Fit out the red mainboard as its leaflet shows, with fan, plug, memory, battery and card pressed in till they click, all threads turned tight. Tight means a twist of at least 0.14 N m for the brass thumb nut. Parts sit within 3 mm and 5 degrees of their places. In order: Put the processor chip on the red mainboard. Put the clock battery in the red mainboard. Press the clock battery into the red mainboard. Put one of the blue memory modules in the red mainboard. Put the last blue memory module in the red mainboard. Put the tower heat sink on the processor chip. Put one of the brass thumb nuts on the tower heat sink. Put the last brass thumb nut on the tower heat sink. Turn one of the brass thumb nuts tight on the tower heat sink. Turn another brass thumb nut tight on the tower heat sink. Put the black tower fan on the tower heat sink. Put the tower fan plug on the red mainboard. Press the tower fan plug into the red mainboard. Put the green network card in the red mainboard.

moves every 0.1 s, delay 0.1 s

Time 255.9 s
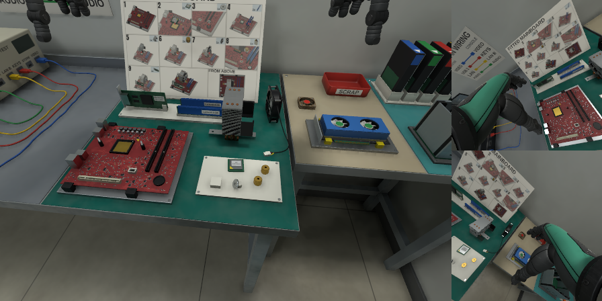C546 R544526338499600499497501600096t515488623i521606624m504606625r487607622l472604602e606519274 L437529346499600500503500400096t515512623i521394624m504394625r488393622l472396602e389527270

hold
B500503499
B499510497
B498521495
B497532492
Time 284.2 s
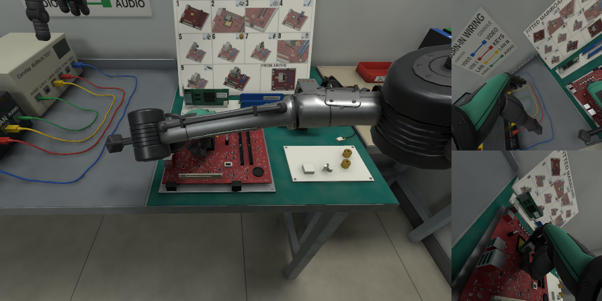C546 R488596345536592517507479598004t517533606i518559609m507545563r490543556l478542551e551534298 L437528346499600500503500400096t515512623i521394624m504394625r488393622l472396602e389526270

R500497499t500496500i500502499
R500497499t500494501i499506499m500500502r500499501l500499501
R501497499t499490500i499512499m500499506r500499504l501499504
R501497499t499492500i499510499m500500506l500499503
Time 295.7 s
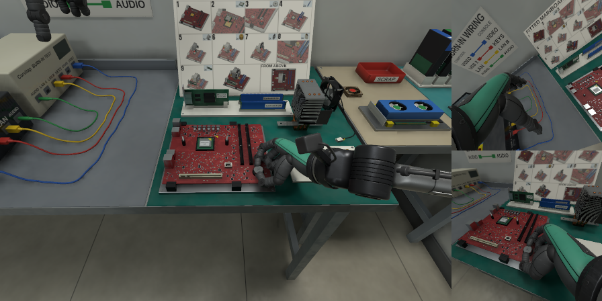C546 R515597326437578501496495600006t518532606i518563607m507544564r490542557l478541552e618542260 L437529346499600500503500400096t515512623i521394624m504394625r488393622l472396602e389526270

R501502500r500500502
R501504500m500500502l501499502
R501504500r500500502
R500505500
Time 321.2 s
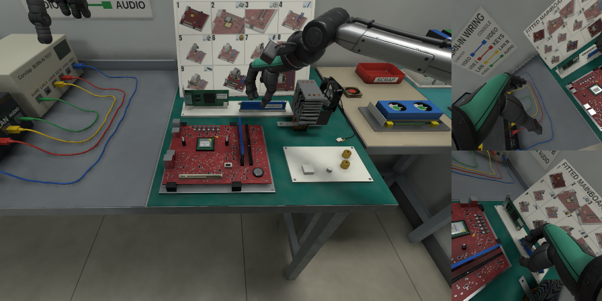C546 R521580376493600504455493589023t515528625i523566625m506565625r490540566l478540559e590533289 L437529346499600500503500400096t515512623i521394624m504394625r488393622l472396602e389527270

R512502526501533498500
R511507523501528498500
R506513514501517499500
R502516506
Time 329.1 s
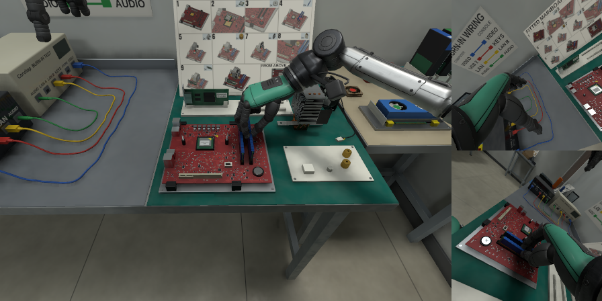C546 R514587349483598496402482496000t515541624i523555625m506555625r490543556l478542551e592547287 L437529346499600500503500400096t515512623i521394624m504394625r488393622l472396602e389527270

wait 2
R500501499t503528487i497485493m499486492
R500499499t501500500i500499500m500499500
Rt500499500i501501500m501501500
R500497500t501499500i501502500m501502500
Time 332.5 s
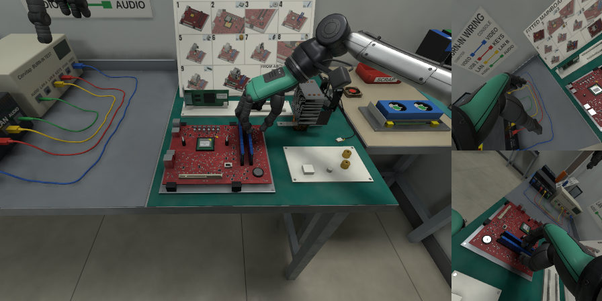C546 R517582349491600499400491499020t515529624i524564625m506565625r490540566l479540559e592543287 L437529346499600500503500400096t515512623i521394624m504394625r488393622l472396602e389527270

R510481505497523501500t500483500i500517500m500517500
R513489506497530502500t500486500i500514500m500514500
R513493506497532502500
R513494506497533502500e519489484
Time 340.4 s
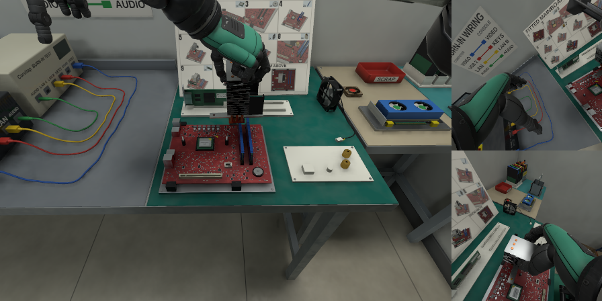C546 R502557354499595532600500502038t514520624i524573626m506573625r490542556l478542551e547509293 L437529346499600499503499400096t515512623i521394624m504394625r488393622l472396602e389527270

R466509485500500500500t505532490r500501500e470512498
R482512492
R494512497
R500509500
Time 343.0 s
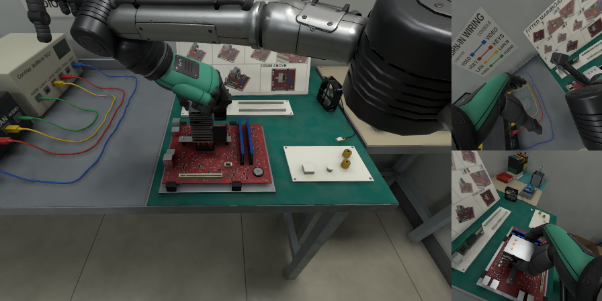C546 R487569347498595532600501502042t516517625i525574626m507574625r490543556l478542551e536519294 L437529346499600500503500400096t515512623i521394624m504394625r488393622l472396602e389527270

R500498499t500498500i500503500m500503500
R500489499t500493500i500507500m500508500r500499502l500499501
R500478500t500491500i499510500m500510500r500498506l501498505e499487496
R500472500i499507500m500507500r500499505l500499504e498479493
R500472500t500497500l500499503e499479492
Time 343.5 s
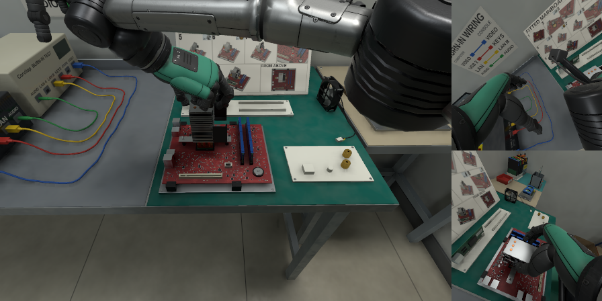C546 R487564347498595532600501502059t515510625i524584626m507584625r490541560l478540554e536515293 L437529346499600500503500400096t515512623i521394624m504394625r487393622l472396602e389527270

R500482500r500500502l500500502e499488495
Rr500500502
Rr500500502l501500502
Rr500500502
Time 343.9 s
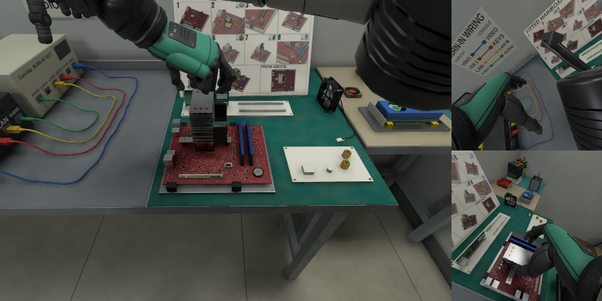C546 R487558348498595532600501502062t515508625i524585626m507585625r490541563l478540557e535512292 L437529346499600500503500400096t515512623i521394624m504394625r488393622l472396602e389527270

Rr500500502l500500502
Li499500500m500507500r500502500
Rr500499501l500500501 Li497500500m500533494r500520501l501508504
Rr500499501 Li495500500m501555473r501551487l503537506
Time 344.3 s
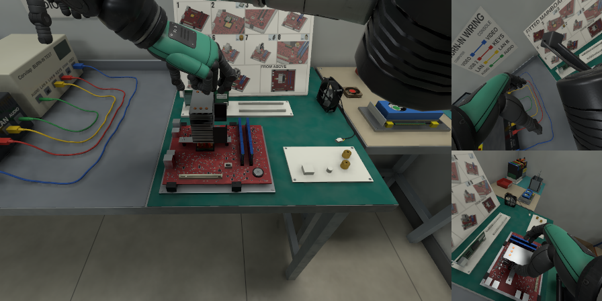C546 R487558348498595532600501502062t515508625i524585626m507585625r490541565l478540559e535512292 L437529346499600500503500400096t515512623i520394624m504399625r488395622l472396602e389527270

Lm502550457r502561457l507561486
Li497500500m502526462r502540448l506552460
Lm501508479r502514464l504525456
Ll500503475
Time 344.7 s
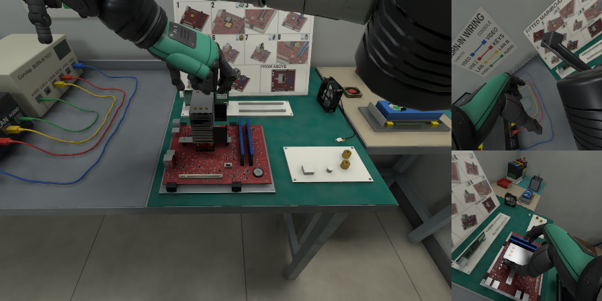C546 R487558348498595532600501502062t515508625i524585626m507585625r490540566l478539559e535512292 L437529346499600500503500400072t515512623i516395624m506456582r490460575l479461578e389527270

Lm500500495r500500498l500500492
Lr500499496l500500495
Rt500498500i499503500m499495498 Lm500500497
Rt500492500i497510500m498481490 Lr500500498l500499497
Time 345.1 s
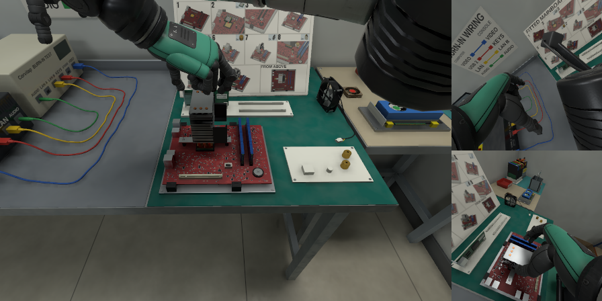C546 R487558348498595532600501502062t515508625i524585626m507585625r490540566l478539559e535512292 L437529346499600500503500400072t515512623i515395624m506456575r490460567l478462561e389527270

Rt500485499i494516499m499463470
Rt500483498i493516498m500466456
Rt500487498m502481463
hold
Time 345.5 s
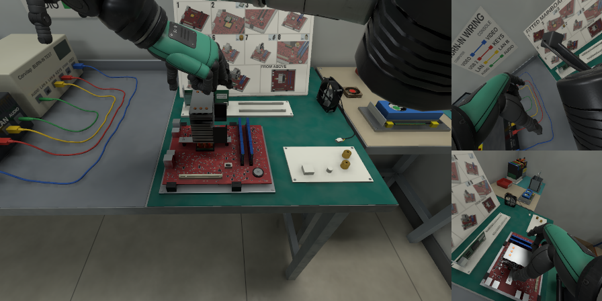C546 R487558348498595532600501502068t515492624i517604624m506545586r490540566l478539559e535512292 L437529346499600500503500400072t515512623i515395624m506457574r490460567l478461559e389527270

Rt500498500m500500493
Rm500500498
R503499499500498500500 L503501499t500497501i500507502
R519500499501492500500 L517508497501499498500t500492501i500513501
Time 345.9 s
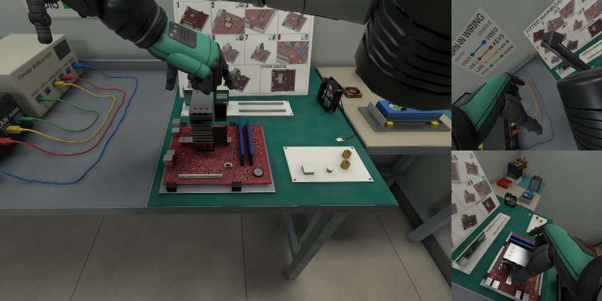C546 R487558348498595532600501503072t515488623i516605624m506544574r490540566l478539559e535512292 L437529346499600500503500400072t515512623i515395624m506457574r490460567l478461559e389527270

R538500499501484500500e555479501 L533516495501498495500t500489501i500515501
R554501498501478501500e576477495 L547521494502497494500t500488501i500511500
R561501496501475501500e585485488 L554524492502496493500t500489500i500511500
R562502495501474500500e588496480 L556526491502497492500t500489500i500512500
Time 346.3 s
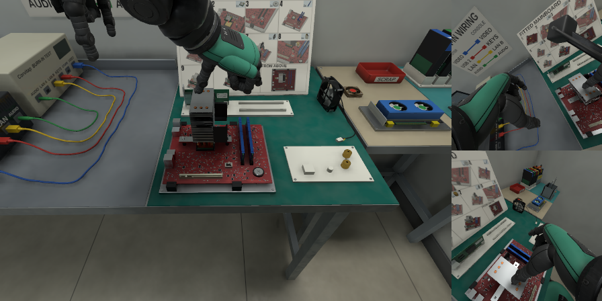C546 R504557347489594533596502528072t515488623i516605624m506544574r490540566l478539559e556505291 L452536344506600502506502400050t515499625i515412626m506457574r490460567l478461559e391529273

R562501495501473500500e585504471 L555526492503497492500t500490500i500511500
R561502495501473500500e584517463 L554527492503496492500t500489500i500511500
R562502496501473500500 L555527492502496492500t500490500i500505500
R562502496501474500500 L555527492502497492500t500491500i500505500
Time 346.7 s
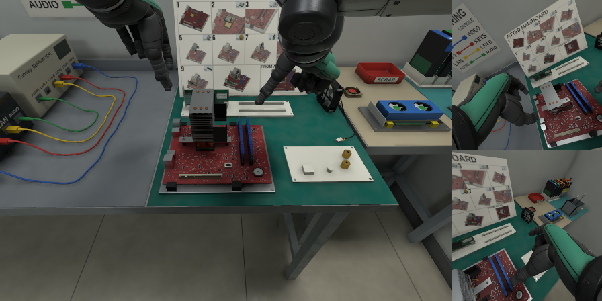C546 R529558345475593529577501564072t515488623i516605624m506544574r490540566l478539559e593507280 L477548341518598507512505401029t515486625i515427626m506457574r490460567l478461559e398534279

R563501496502474500500 L555526492502497492500t500498499i500506499r500500499
R562501496502474500500 L555527491502497492500t502481495i503524493m500500498r500500497l501500499e531512517
R562501497502473500500 L554526492503496492500t500497500i499500500m500499500r500500499l501500500e533512516
R562501497502473501500 L554526492503496492500t501488498i501508498m500500499e536514514
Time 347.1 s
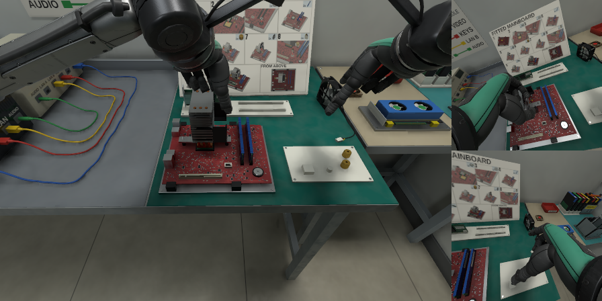C546 R555559343465592520547499588072t515488623i516605624m506544574r490540566l478539559e619521255 L501559338529595511517506402008t516472622i517442622m506457573r490460565l479461559e410540287

R562502497502473501500 L554527492503497492500t499506502i498488503m500500501r500500501l500500501e539516512
R562501497502473500500 L554527493503497492500m500500501e541516509
R560502498502474500500 L554528492503496492500e543516507
R553501498502476500500 L555527492503496492500e545516504
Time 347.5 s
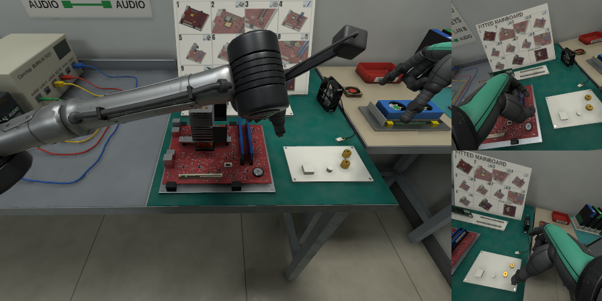C546 R581559342458591508510496599072t515488623i516605624m506544574r490540566l478539559e626532236 L525571335539591517523508403016t515475624i515432625m506456574r490460566l479461560e427546293

R544501497502479500500 L555527492502497492500e546517501
R531500498502485500500 L554526493503497492500e546516497
R519500499501490499500 L552526493503496493500e545510495
R508499499 L546525495502497494500e541506494
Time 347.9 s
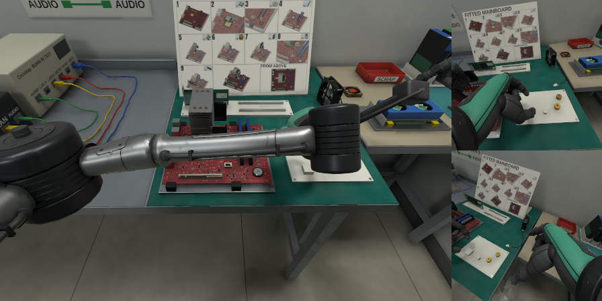C546 R598560341456590499483493598072t515488623i516605624m506544574r490540566l478539559e626533235 L549582332548585522529508405019t515477624i515430625m506456574r490460566l479461560e446553293

L537524498502498495500e533508492
R499499500500500500500 L523520502e521508493
L512514504e511505496
L504507503e504502498
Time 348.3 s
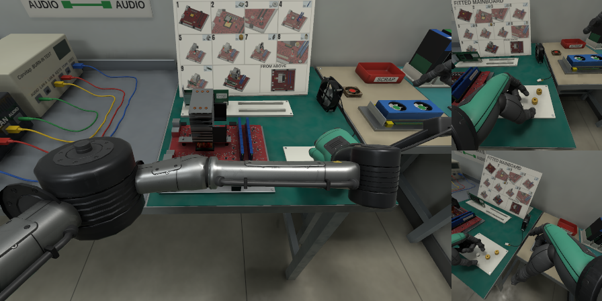C546 R600559341457590498481493598072t515488623i516605624m506544574r490540566l478539559e626532236 L563592331552582525532509406019t515477624i515430625m506456574r490460566l479461560e461556290

hold
L499499500
hold
L500501501
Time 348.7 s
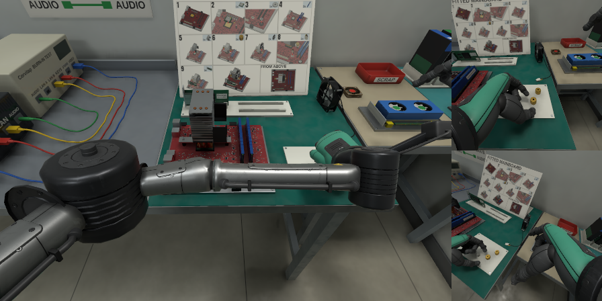C546 R600560341457590498481493598072t515488623i516605624m506544574r490540566l478539559e626532236 L564593332552582525532509406019t515477624i515430625m506456574r490460566l479461560e462557290

R500500500 L502506504
L504511508500499500500
L505512509
L505511508
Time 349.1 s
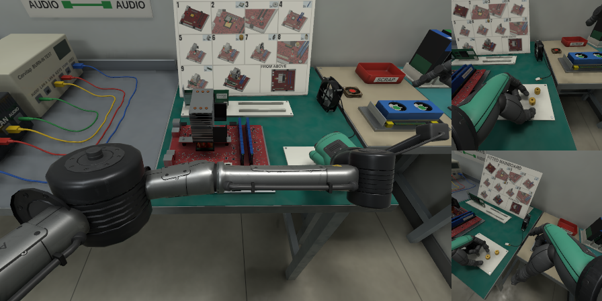C546 R600560341457590498481493598072t515488623i516605624m506544574r490540566l478539559e626532236 L565597335551582525533508406019t515477624i515430625m506456574r490460566l479461560e464558289

L502506505
hold
Lt498500500
L500502501
Rt500502501i500498501 Lt498497500i500503500
Rt500508501i500492501 Lt498495500i500505500
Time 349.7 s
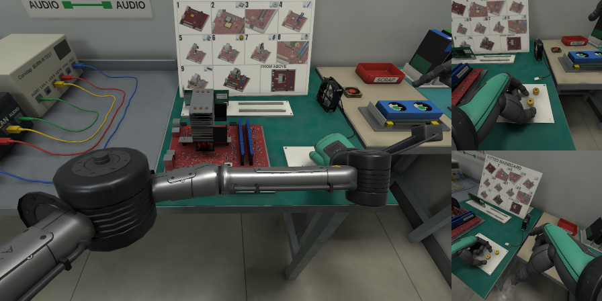C546 R600560341457590498481493598072t515488623i516605624m506544574r490540566l478539559e626532236 L566598336552582525533508406019t517477624i515430625m506456574r490460566l479461560e465559288

Rt500512501i500488501 Li500505500
Rt500513501i500489500 Lt498495500i500506500
Lt498495500i500506500
Ri500492499 Lt498495500i501506500
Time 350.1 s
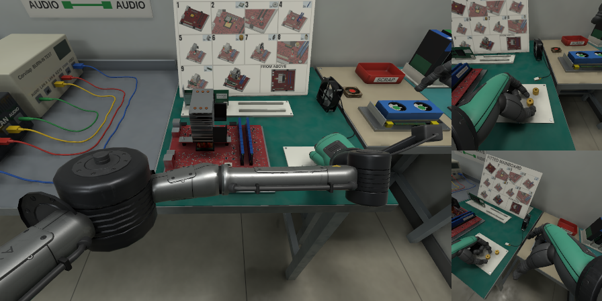C546 R600560341457590498481493598050t515502627i516591626m506544574r490540566l478539559e626532236 L566598336552582525533508406011t517472625i515437626m506456574r490460566l479461560e465559288

Rt499503498i499488500 Lt498495500i501506500
Rt499508499i499487500 Lt497499500i500503500
Rt500510500i500488500 Lt498493498i501507498m500500499l500500499
Rt500511500i500495500 Lt499486496i502513495m500500497r500500497l500500497
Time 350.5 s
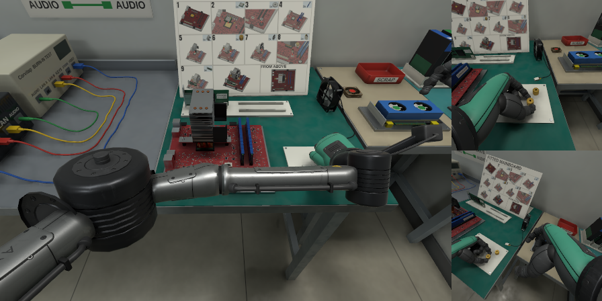C546 R600560341457590498481493598039t515507624i515579625m506544574r490540566l478539559e626532236 L566598336552582525533508406007t518470625i516441626m506456574r490460566l479461560e465559288

Rt500511500i500495500 Lt499482494i503517493
Rt500509500i500496500 Lt499482494m500500497r500500497l501500497
Rt501500500i500495500 Lt499481494i503516494m500500497r500500497l501499498
Rt501505499i501490498m500500498r500500498l501500499 Lm500500497l501499498
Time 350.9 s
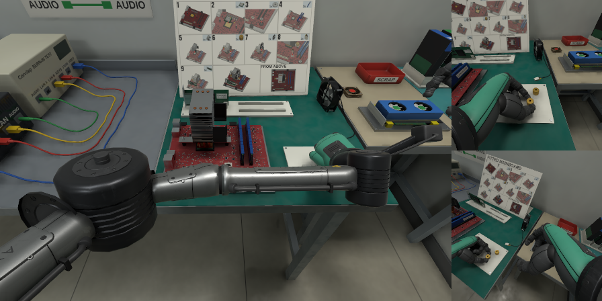C546 R600560341457590498481493598021t515521625i515571625m506543574r490540566l478539559e626532236 L566598336552582525533508406005t518469625i516443625m506456571r490460562l479461556e465559288

Rt500503500i499500500m500501500r500500501l501500500 Lm500500497r500500497l500500498
Rt500506499i500496499m500500499r500500499
Rt499500500i499504501m500500501r500500501 Li502517493m500500497r500499497l500500498
Rt500499500
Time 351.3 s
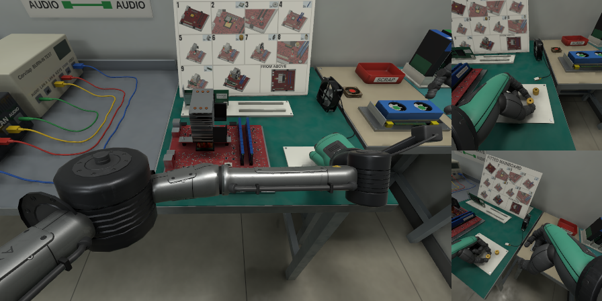C546 R600560341457590498481493598015t515525624i515566625m506544573r490540565l479539559e626532236 L566598336552582525533508406005t518468625i516442626m506456567r490460559l479460554e465559288

Lm500500497l500499498
Lm500500497r499499499
Ri500501500
hold
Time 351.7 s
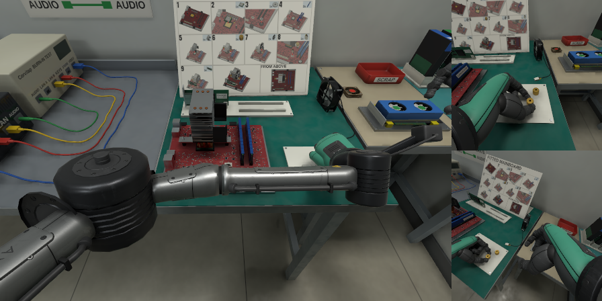C546 R600560341457590498481493598018t515523624i515570625m506544574r490540566l479539559e626532236 L566598336552582525533508406005t518468625i516443625m506456564r490459557l478459552e465559288

L500499500m500499499r500499499l500499499
L500490500
L500480499t499484495i502514495r500499499
L500474499t500489497i502509497r500499499e500487504
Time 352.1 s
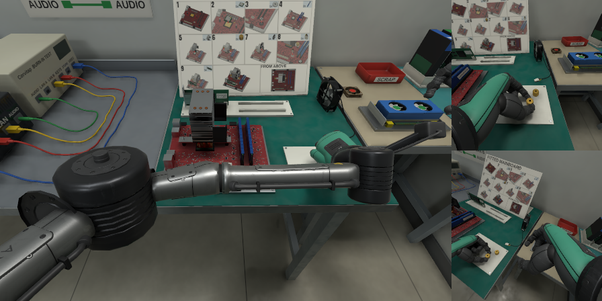C546 R600560341457590498481493598019t515523624i515570625m506544574r490540566l479539559e626532236 L566596336552582525533508406005t517468625i516442625m506455563r490458556l478458551e465558288

L500472500t500491498i501508498e500486505
L500473499r500499500e501486504
L500474499m500500501e500483504
L500472500r500500501l501500501e500476505
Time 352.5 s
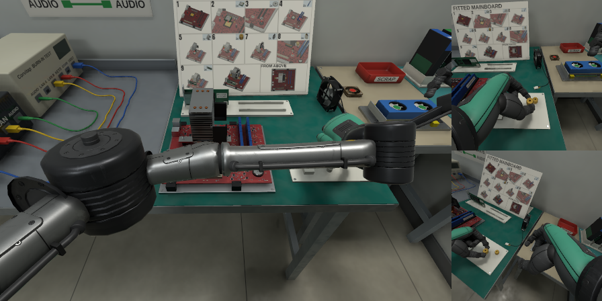C546 R600559341457590498481493598019t515523624i515570625m506544574r490540566l479539559e626532236 L566584336551582526533509406006t517469625i516441626m506455563r490457556l478458551e465553290

L500473499e500473505
L500473500e500472504
R499501500 L499474500e500472503
R492512502499498502500 L498474500e499474502
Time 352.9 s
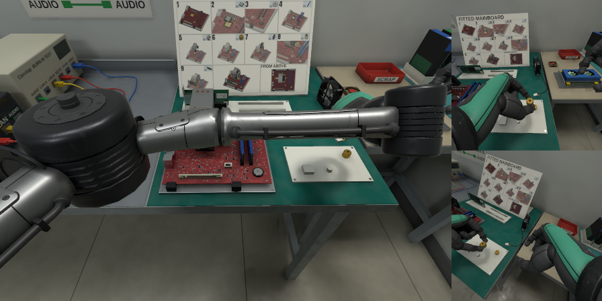C546 R600560341457590498481493598019t515523624i515570625m506544574r490540566l479539559e626532236 L566573336552582526533509406006t517468625i516441626m506455563r490457557l479458552e465542292

R483525504499496504500 L496474500e497479501
R476536506498494506500 L492476500e493480502
R472541507498494507500 L487479500e488480503
R471543508498494507500 L481482501e482485504
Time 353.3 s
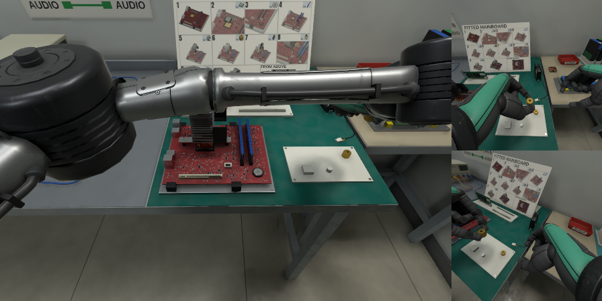C546 R591571342451587493475494597019t515523624i515570625m506544574r490540566l479539559e626532239 L564562336552582526533509406006t517468625i516441626m506455563r490457557l479458552e463532293

R472540508499494507500 L474484501e475495505
R475536505499495506500 L461490502t501491497
R479530501499497504500 L449494503t502490497i502510497
R484521499 L442497503t502488497i502512496r500500499
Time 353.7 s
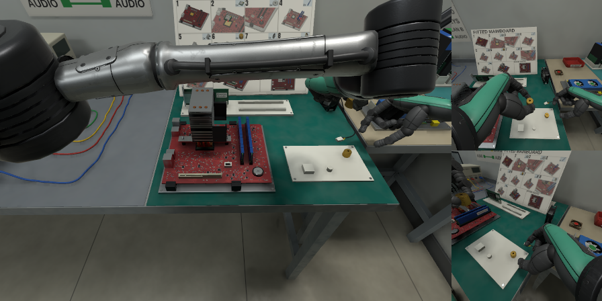C546 R580587345444582487468493594019t515523624i515570625m506544574r490540566l479539559e624533247 L550556336552582526533509406006t517468625i516441626m506455563r490457557l479458552e452528295

R490513498 L439499502t501487496i502513495e440503496
R495506499 L437500502t500485495i502515494m500500499l500500499e439501490
L437500503t501484495i503516494e440503485
L438500503499500500500t501482494i503518493e441505480
